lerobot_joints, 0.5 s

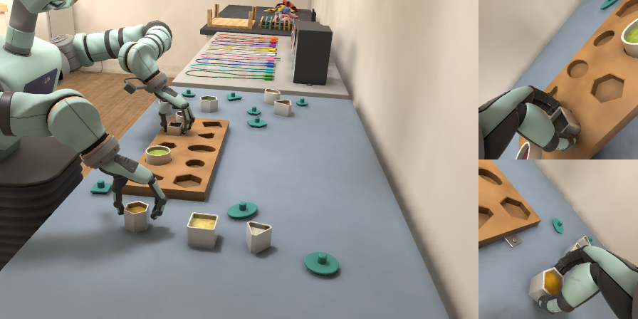R joints 74 110 -55 101 115 -58 29, 563 -463 36, 0 0 -100, 100 6 0, 47, tips 13 10 104, 18 69 105, 4 69 105. L joints 120 34 -77 100 101 -109 126, 550 -55 36, 1 2 -100, -100 2 -1, 34, tips 13 -14 104, 19 -61 105, 3 -61 105. Torso joints 97. Base. Camera 771 -1133 463, -4 91 -42, 100 7 5
{"right_j1.pos": 73.8, "right_j2.pos": 110.2, "right_j3.pos": -54.6, "right_j4.pos": 101.1, "right_j5.pos": 114.6, "right_j6.pos": -57.9, "right_j7.pos": 29.4, "right_grip.pos": 58, "right_thumb_x.pos": 12.9, "right_thumb_y.pos": 9.9, "right_thumb_z.pos": 104.4, "right_index_x.pos": 17.5, "right_index_y.pos": 69.0, "right_index_z.pos": 105.4, "right_middle_x.pos": 3.9, "right_middle_y.pos": 69.1, "right_middle_z.pos": 105.1, "left_j1.pos": 120.5, "left_j2.pos": 34.2, "left_j3.pos": -77.2, "left_j4.pos": 100.4, "left_j5.pos": 100.9, "left_j6.pos": -108.7, "left_j7.pos": 126.5, "left_grip.pos": 43, "left_thumb_x.pos": 12.9, "left_thumb_y.pos": -13.9, "left_thumb_z.pos": 104.4, "left_index_x.pos": 19.1, "left_index_y.pos": -60.9, "left_index_z.pos": 105.4, "left_middle_x.pos": 2.9, "left_middle_y.pos": -60.8, "left_middle_z.pos": 104.8, "t1.pos": 97.3, "forward.pos": 0.0, "left.pos": 0.0, "turn_left.pos": 0.0}

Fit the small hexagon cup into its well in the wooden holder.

{"right_j1.pos": 73.4, "right_j2.pos": 110.4, "right_j3.pos": -54.9, "right_j4.pos": 101.5, "right_j5.pos": 114.2, "right_j6.pos": -57.0, "right_j7.pos": 29.4, "right_grip.pos": 28, "right_thumb_x.pos": 12.0, "right_thumb_y.pos": 13.0, "right_thumb_z.pos": 104.4, "right_index_x.pos": 17.5, "right_index_y.pos": 59.8, "right_index_z.pos": 105.4, "right_middle_x.pos": 3.9, "right_middle_y.pos": 59.9, "right_middle_z.pos": 105.1, "left_j1.pos": 120.3, "left_j2.pos": 34.2, "left_j3.pos": -77.2, "left_j4.pos": 100.5, "left_j5.pos": 100.8, "left_j6.pos": -108.7, "left_j7.pos": 126.5, "left_grip.pos": 61, "left_thumb_x.pos": 13.2, "left_thumb_y.pos": -7.8, "left_thumb_z.pos": 104.4, "left_index_x.pos": 18.1, "left_index_y.pos": -69.3, "left_index_z.pos": 105.4, "left_middle_x.pos": 3.0, "left_middle_y.pos": -69.7, "left_middle_z.pos": 104.8, "t1.pos": 97.8, "forward.pos": 0.0, "left.pos": 0.0, "turn_left.pos": 0.0}
